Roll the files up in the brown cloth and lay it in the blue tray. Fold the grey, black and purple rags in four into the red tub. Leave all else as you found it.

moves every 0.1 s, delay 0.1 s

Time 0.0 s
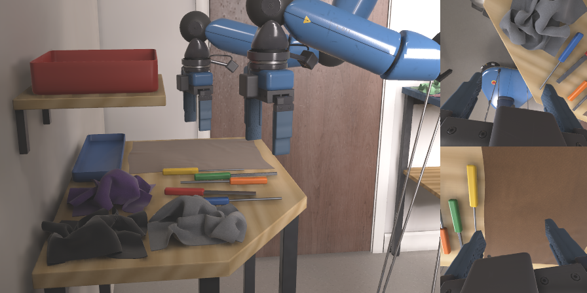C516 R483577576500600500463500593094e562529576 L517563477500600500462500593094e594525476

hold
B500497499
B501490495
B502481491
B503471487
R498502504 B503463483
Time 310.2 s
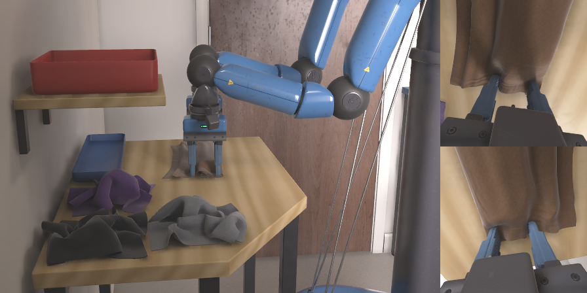C516 R486600614500600500400500497046e558556645 L488599549500600500600500503046e567555549

L501502500500500500490
L501502500500500500490
hold
L500501499
hold
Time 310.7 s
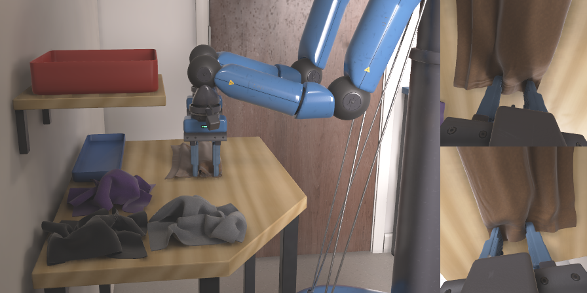C516 R486600614501600500400501497038e558556645 L488600549500600500600500503036e567555549

R500500500500500500492 L500501500500500500494
hold
hold
hold
R499501500500500501492 L500501500500500500492
hold
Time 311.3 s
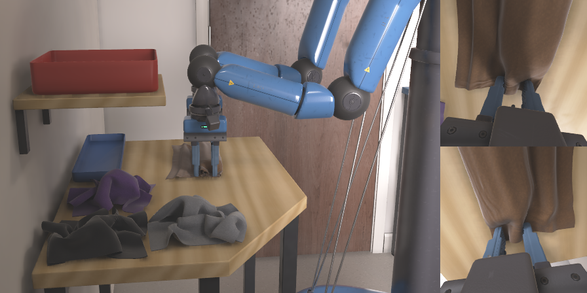C516 R486600614501600500400501497030e558556645 L488600549500600500600500503031e567555549

hold
hold
R500501500500500500492 L501501499500500500492
hold
hold
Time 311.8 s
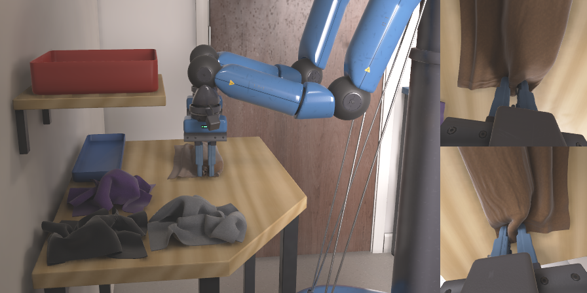C516 R486600614500600500400500497015e558556645 L488600549500600501600500503016e567555549

hold
R501501501500500500494 L500501500499500499493
hold
hold
L501502499500500500500
hold
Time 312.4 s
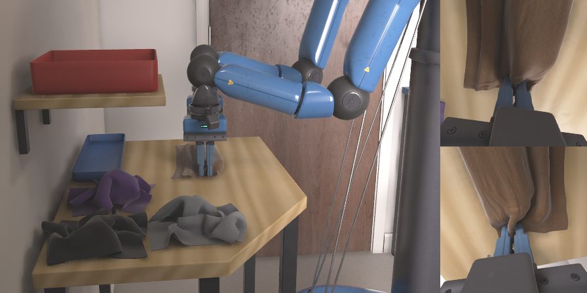C516 R486600614500600499400500496009e559556645 L488599549500600500600500503009e567555549

hold
hold
hold
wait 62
R500499500 L501500500
R500497500501500500500 L501497500
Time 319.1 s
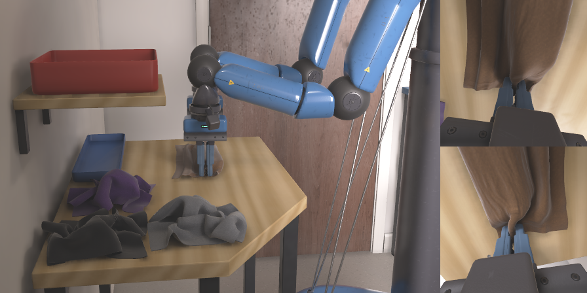C516 R486600614500600499400500497009e559557645 L488599549500600500600500503008e567555549

R500494501 L500494499500500501500
R499490501500500501500 L499491500
R499489500 L499489500500500501495
R499489500500500501500 L499489500
R499489500500500502500 L500489500500500501500
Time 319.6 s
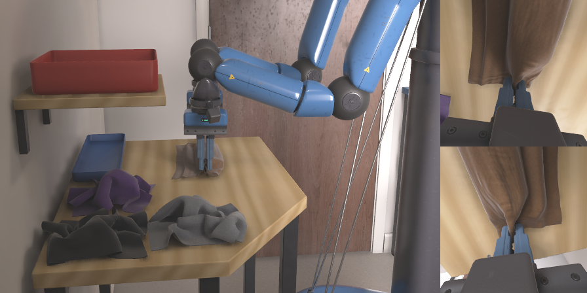C516 R486595614499600500400499497008e558556645 L488595549499600500600501503008e567555549

R499490500 L499490500500500502500
R500492500 L500492501
R499494500 L500494501
R499497500
hold
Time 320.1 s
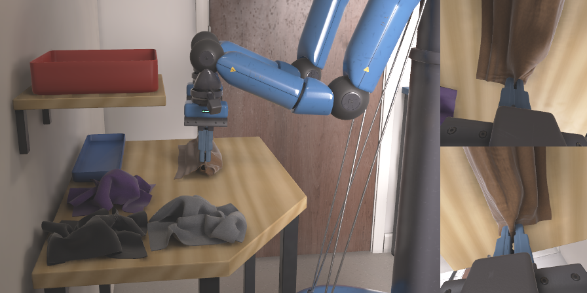C516 R485591614497600500400497497008e557556645 L488591549497600500600503503003e567555549

hold
hold
R501502500 L500503500500500498500
R501504500 L501506501500500497500
R501506500 L502507501500500498500
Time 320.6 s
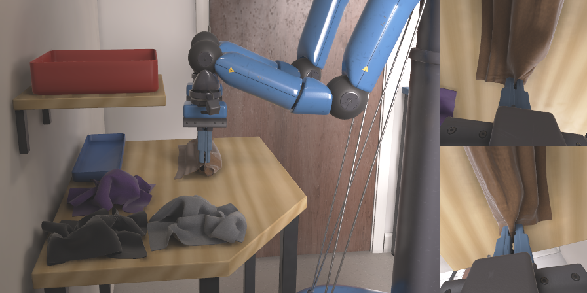C516 R486592614497600500400497497008e557556645 L488592549499600500600501503003e566555549

R501508500500500499500 L502507500500500499522
R501509500500500498500 L503505500
R501508500 L504501500500500500540
R501507500500500499500 L504498501500500500540
R501505500 L504496501500500500540
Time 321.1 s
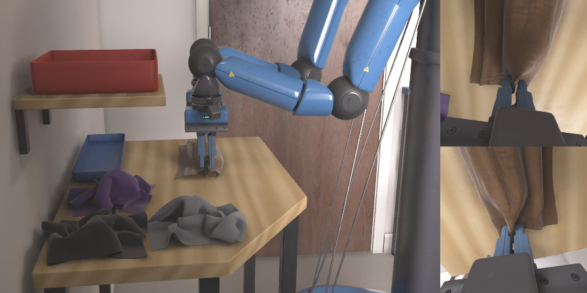C516 R486596614499600500400499497008e558556645 L489594549500600500600500503018e567555549

L504496501500500500540
R501501500 L503497500500500500532
L501500500
L500502500
L500507500
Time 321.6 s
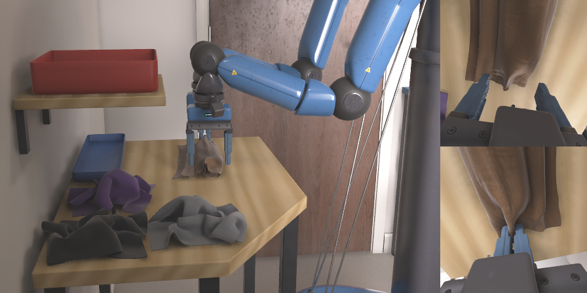C516 R486597614500600500400500497008e558556645 L491593550500600500600500504072e568556549

L501511500
L501513500
L500513500
L500509500
L500504500
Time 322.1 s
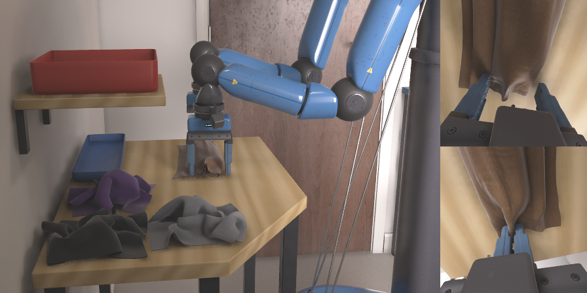C516 R486597614500600500400500497008e558556645 L491599550501600500600499503072e569556549

hold
hold
hold
L500500500500500500490
hold
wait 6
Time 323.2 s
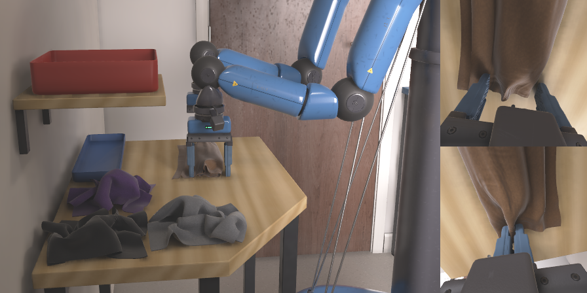C516 R486597614500600500400500497008e558556645 L491600550500600500600500503068e569556549

hold
hold
L500500500500500500489
hold
hold
hold
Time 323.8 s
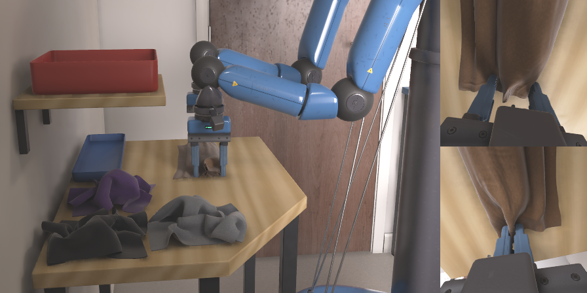C516 R486597614500600500400500497008e558556645 L490600550500600500600500504051e569556549

L500500500500500500490
hold
hold
hold
L500500500500500500490
hold
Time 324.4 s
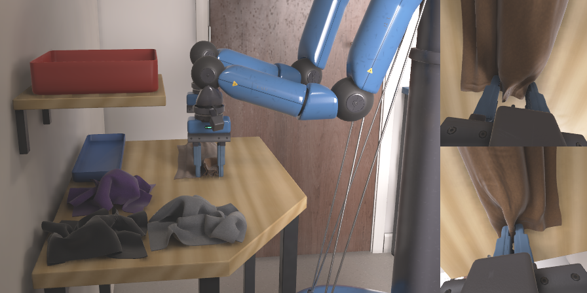C516 R486597614500600500400500497008e558556645 L490600550500600500600500504041e569556549

hold
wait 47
L500499501500500500490
hold
L500500500
hold
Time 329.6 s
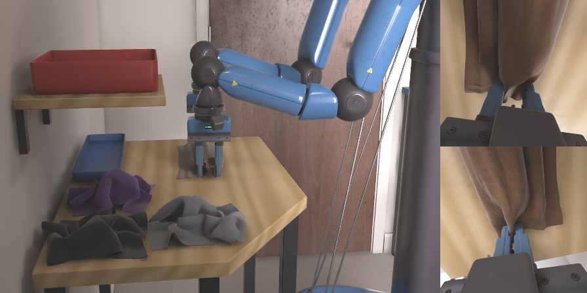C516 R486597614500600500400500497008e558556645 L490600550500600500600500504031e569556549

hold
L500500500500500500497
hold
hold
L500500500499500500491
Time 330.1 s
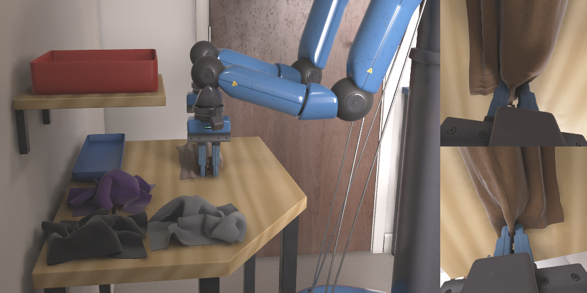C516 R486597614500600500400500497008e558556645 L490600550500600500600500504018e569556549

hold
L500500500500500500500
hold
L500500500500500500495
L500500500500500500495
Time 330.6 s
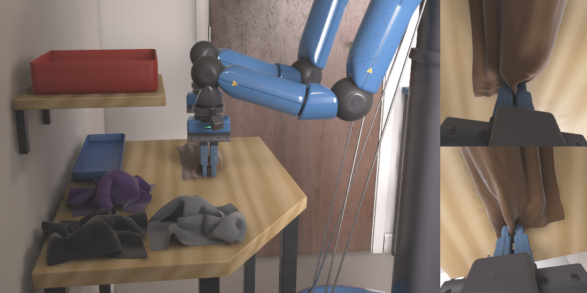C516 R486597614500600500400500497008e558556645 L490600550500600500600500504009e569556549

hold
hold
hold
hold
hold
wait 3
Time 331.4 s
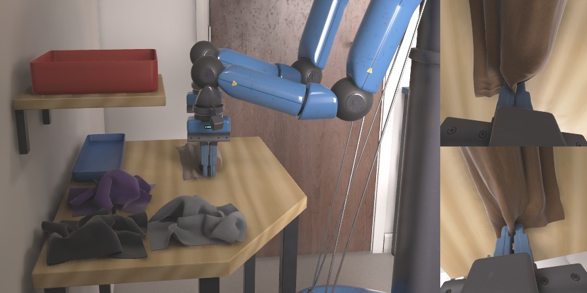C516 R486597614500600500400500497008e558556645 L490600550500600500600500504006e569556549

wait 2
R499497500 L499497500
R498495500500500501500 L499494500500500501500
R497492500500499502500 L498491501500499502500
R497491500500499502500 L498488501500499502500
R497490501500499502500 L498486501500499502500
R497489501500499502500 L498487501500499502500
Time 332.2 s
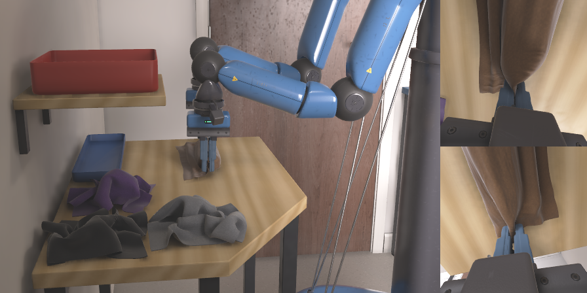C516 R485594614498600500400498496008e557556645 L489596550498600500600502504006e569556549

R497489501500499502500 L498487501500499502500
R497490501500499502500 L498487501500499502500
R497490501500499502500 L498487501500499503500
R497490500500499503500 L498487501500499502500
R498492500500499502500 L498490501500499501500
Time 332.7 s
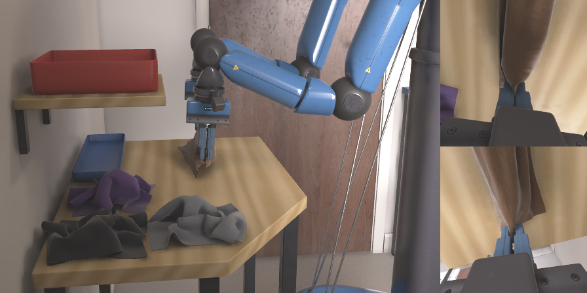C516 R483589615494600500400494494008e557556645 L488589551493600500600507506006e568556549

R499494500500499501500 L498492501500499502500
hold
hold
hold
hold
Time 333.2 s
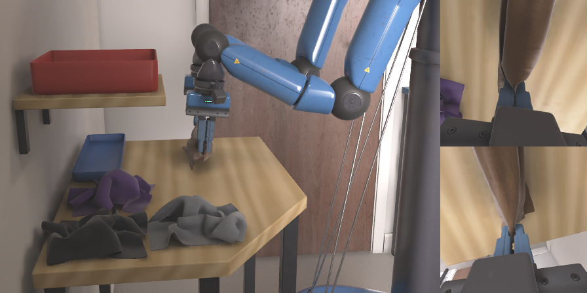C516 R482586615492600500401492493008e556556644 L487586551491600500599509508006e568555550

hold
hold
R499499501 L500499500
R496497501500500501500 L496496501499500501500
R492494501500499502500 L492493501499499502500
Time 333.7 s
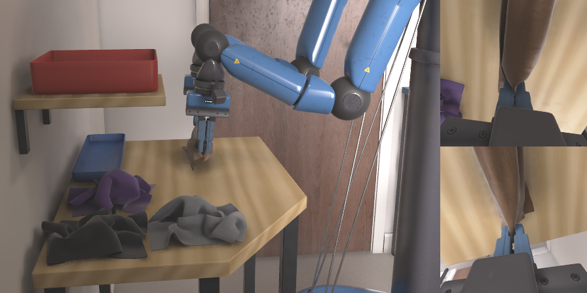C516 R482586615491600500401491492008e556556644 L487586551491600500599509508006e568555550

R487491502500499503500 L487490502500499503500
R483489503499499503500 L482489503500499503500
R481490503499499503500 L480490503500499503500
R480492502500499503500 L479492503500499503500
R479494502 L478494502500499503500
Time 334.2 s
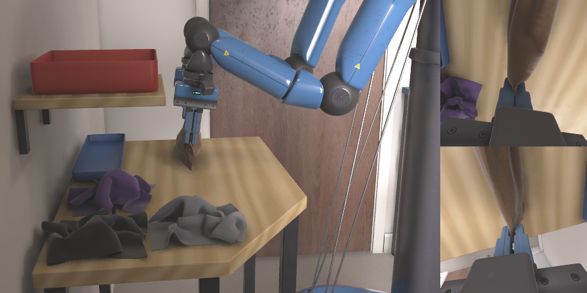C516 R473581616486599498401486491008e551554644 L478581552486599499599514509006e561553550

R479496502500499502500 L478497502
R479498502 L478498502500499501500
R479499502 L478499502
R479499502 L478499502500499501500
R479499502500499501500 L479499502
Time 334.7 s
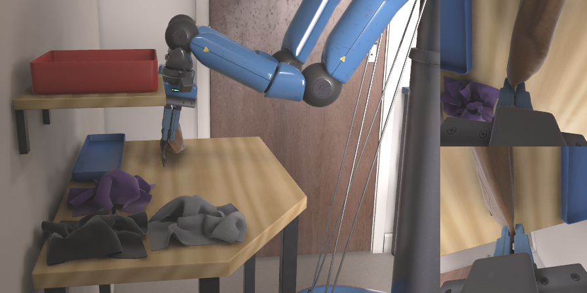C516 R462580617484599498402484489008e543550642 L466580553484599498598516511006e552548551

R479499501 L478499502500499501500
R480499501500499501500 L479499502
R480500502 L483499502
R480500502 L488499501
R483499501500499501500 L494499501
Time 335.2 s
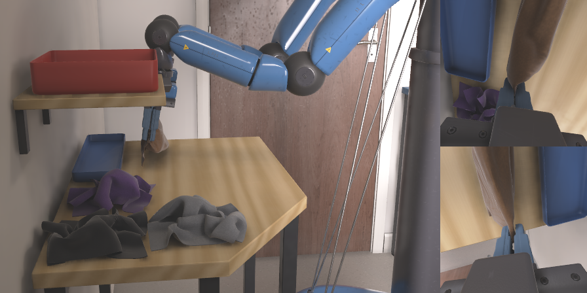C516 R450580618484599498402483488008e534545641 L455580554484599498598517512006e543542552

R489499500 L499499500500499501500
R495499500 L501499500
L501499500
hold
hold
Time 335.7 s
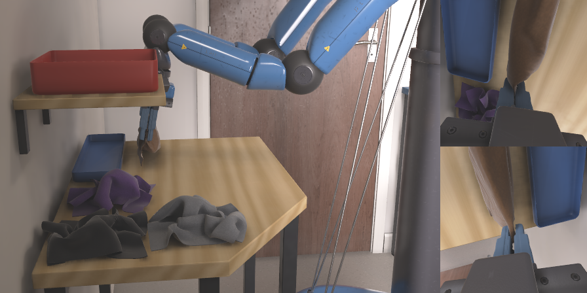C516 R445580618483599498402483487008e530542641 L454580555483598498598517513006e542541552

hold
hold
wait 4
R497501500499500501500
R494503499499500502500
R491505497500500503500
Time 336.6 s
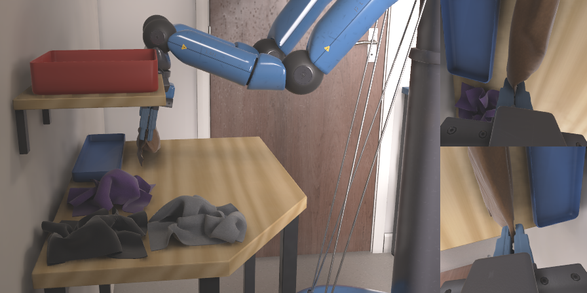C516 R445580618482598497402482487008e530542641 L454580555483598498598517513006e542541552

R490507496500500504500
R494509497500500504500
R499511498
R504512498499500501500
R507512498
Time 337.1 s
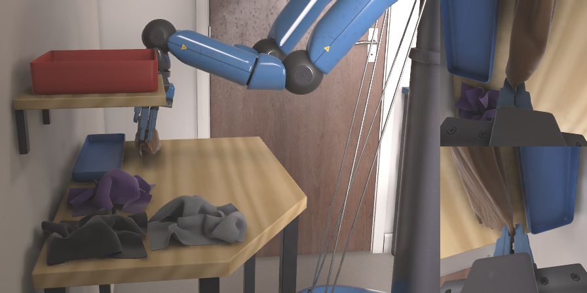C516 R441585616477597497404477487008e530542640 L454580555483598498598517513006e542541552

R508512498500500500500
R508511498501500499500
R509512498501500497500
R509512498500500496500
R508509499500500496500
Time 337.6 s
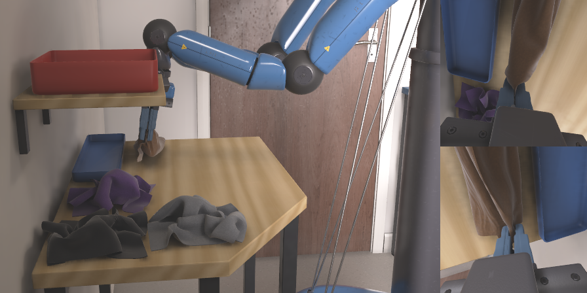C516 R445592615479598497403478487008e534544640 L454580555483598498598517513006e542541552

R506506500500500497510
R503503500500500498500
R501501500501500498526
R498499499501500497500
R496499499500500497514
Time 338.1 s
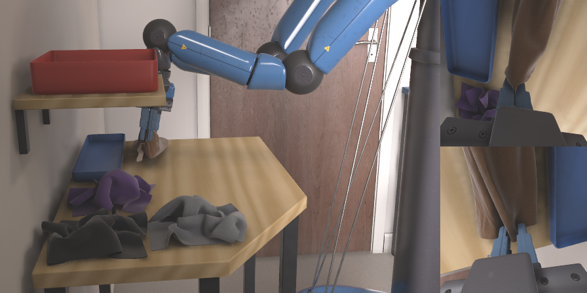C516 R448595615484599498402484487022e533544640 L454580555483598498598517513006e542541552

R496499500500500498500
R498498500500500498503
R500494500
R502490501500500499507
R503485501501500498500
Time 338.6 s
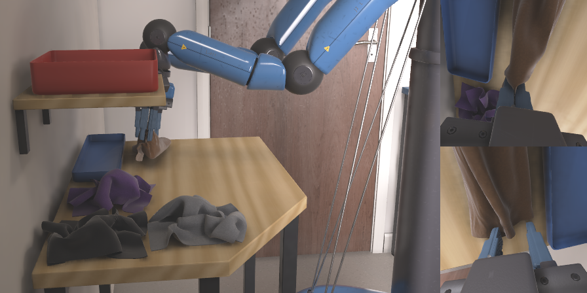C516 R446594614488599498402488487039e530541639 L454580555483598498598517513006e542541552

R503481499501500498515
R505481496500500498500
R508484492500500498522
R510488488500500498500
R511492485501500497517
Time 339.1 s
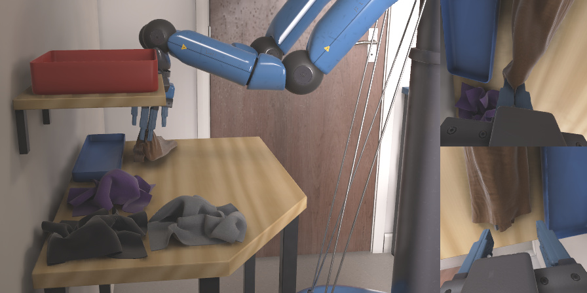C516 R449585613492600499401492487075e529540638 L454580555483598498598517513006e542541552

R509495487
R507497491500500499500
R504499495
hold
hold
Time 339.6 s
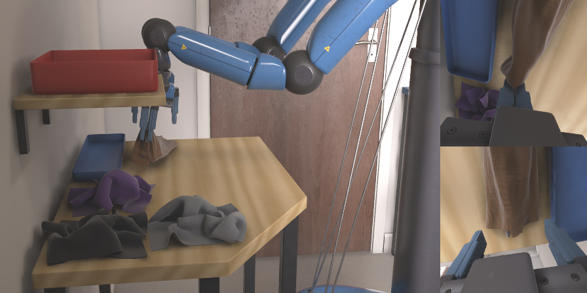C516 R453582607495600499401495487092e529540635 L454580554483598498598517513006e542541552

hold
hold
hold
hold
hold
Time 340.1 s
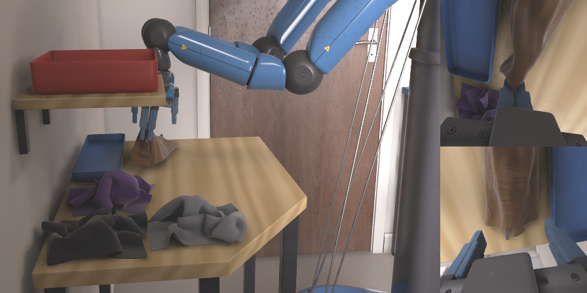C516 R453582607495600499401495487092e529540635 L454580555483598498598517513006e542541552

hold
hold
R501500505499500499483
R502501510497501499460
R503502515495502499460
